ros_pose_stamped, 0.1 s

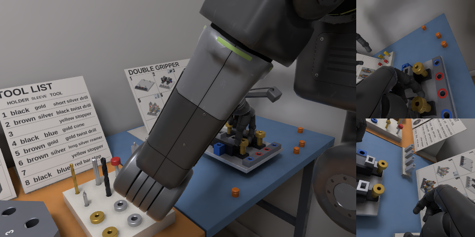R 535 -136 152, 0 0 -100, 25 97 0, 21, tips 15 22 124, 15 73 125, 6 44 74, -10 40 66, -22 39 60. L 325 -8 97, 1 -1 -100, -53 85 -1, 5, tips 3 -32 124, 27 -60 126, 7 -45 70, -10 -42 62, -21 -40 56. Base. Camera -187 456 425, 84 -42 -36, -46 -88 -4
right_pose: {position: {x: 0.5353, y: -0.1364, z: 0.1520}, orientation: {x: -0.127, y: -0.992, z: 0.002, w: 0.000}}
right_gripper: {position: 0.0213}
right_thumb: {thumb_x: 0.0149, thumb_y: 0.0217, thumb_z: 0.1237}
right_index: {index_x: 0.0154, index_y: 0.0726, index_z: 0.1251}
right_middle: {middle_x: 0.0060, middle_y: 0.0436, middle_z: 0.0739}
right_ring: {ring_x: -0.0103, ring_y: 0.0401, ring_z: 0.0657}
right_little: {little_x: -0.0217, little_y: 0.0394, little_z: 0.0598}
left_pose: {position: {x: 0.3248, y: -0.0078, z: 0.0970}, orientation: {x: -0.275, y: 0.961, z: -0.005, w: 0.005}}
left_gripper: {position: 0.0049}
left_thumb: {thumb_x: 0.0027, thumb_y: -0.0324, thumb_z: 0.1241}
left_index: {index_x: 0.0271, index_y: -0.0597, index_z: 0.1255}
left_middle: {middle_x: 0.0067, middle_y: -0.0449, middle_z: 0.0697}
left_ring: {ring_x: -0.0098, ring_y: -0.0421, ring_z: 0.0617}
left_little: {little_x: -0.0210, little_y: -0.0404, little_z: 0.0560}
base: {forward: 0.0000, left: 0.0000, turn_left: 0.000}

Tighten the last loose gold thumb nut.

right_pose: {position: {x: 0.5355, y: -0.1366, z: 0.1518}, orientation: {x: -0.127, y: -0.992, z: 0.002, w: 0.001}}
right_gripper: {position: 0.0212}
right_thumb: {thumb_x: 0.0150, thumb_y: 0.0218, thumb_z: 0.1238}
right_index: {index_x: 0.0153, index_y: 0.0721, index_z: 0.1250}
right_middle: {middle_x: 0.0059, middle_y: 0.0438, middle_z: 0.0738}
right_ring: {ring_x: -0.0104, ring_y: 0.0400, ring_z: 0.0656}
right_little: {little_x: -0.0215, little_y: 0.0395, little_z: 0.0599}
left_pose: {position: {x: 0.3258, y: -0.0081, z: 0.0966}, orientation: {x: -0.275, y: 0.962, z: -0.005, w: 0.006}}
left_gripper: {position: 0.0026}
left_thumb: {thumb_x: -0.0013, thumb_y: -0.0334, thumb_z: 0.1241}
left_index: {index_x: 0.0311, index_y: -0.0597, index_z: 0.1255}
left_middle: {middle_x: 0.0066, middle_y: -0.0450, middle_z: 0.0691}
left_little: {little_x: -0.0206, little_y: -0.0405, little_z: 0.0562}
base: {forward: 0.0001, left: 0.0000, turn_left: 0.000}
